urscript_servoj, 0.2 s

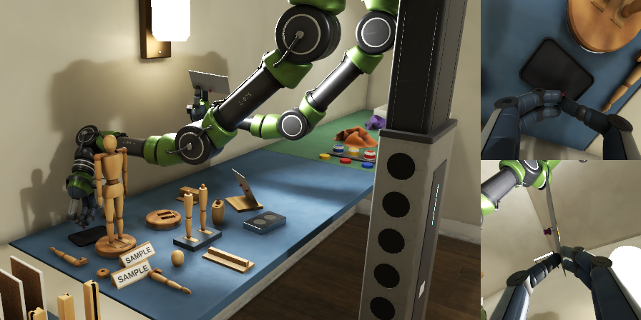R joints -9 33 62 102 -110 -87, 551 39 384, -37 54 76, 32 -69 65, 0, tips 0 -7 145, 12 7 146, -12 8 146. L joints 12 38 51 -45 -98 -80, 636 433 35, -4 9 -99, -42 90 10, 0, tips 0 8 129, 12 -7 131, -12 -7 130. Torso joints 624. Base. Camera -389 1140 594, 55 -78 -29, -81 -58 3
servoj([-0.1553, 0.5711, 1.0855, 1.7774, -1.9117, -1.5115]) # right
rq_move(255) # right
set_thumb([0.000, -0.007, 0.145]) # right
set_index([0.012, 0.007, 0.146]) # right
set_middle([-0.012, 0.008, 0.146]) # right
servoj([0.2108, 0.6696, 0.8851, -0.7865, -1.7147, -1.3968]) # left
rq_move(255) # left
set_thumb([0.000, 0.008, 0.129]) # left
set_index([0.012, -0.007, 0.131]) # left
set_middle([-0.012, -0.007, 0.130]) # left
set_torso([0.624])
set_base([0.000, 0.000, 0.0000])

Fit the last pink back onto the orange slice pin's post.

servoj([-0.1552, 0.5700, 1.0878, 1.7781, -1.9114, -1.5099]) # right
set_thumb([0.000, -0.003, 0.144]) # right
set_index([0.012, 0.003, 0.145]) # right
set_middle([-0.012, 0.002, 0.144]) # right
servoj([0.1793, 0.5713, 1.1799, -0.6749, -1.8096, -1.4274]) # left
set_index([0.012, -0.006, 0.130]) # left
